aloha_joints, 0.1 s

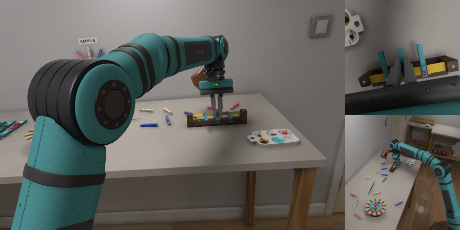R joints 8 27 69 -7 96 -27, 868 -146 53, -23 -9 -97, -33 94 -1, 9. Camera 130 -291 386, 84 36 -40, 36 -93 -9
[0.146, 0.478, 1.196, -0.120, 1.679, -0.479, 0.08]

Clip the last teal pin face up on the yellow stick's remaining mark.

[0.145, 0.480, 1.194, -0.119, 1.681, -0.478, 0.27]
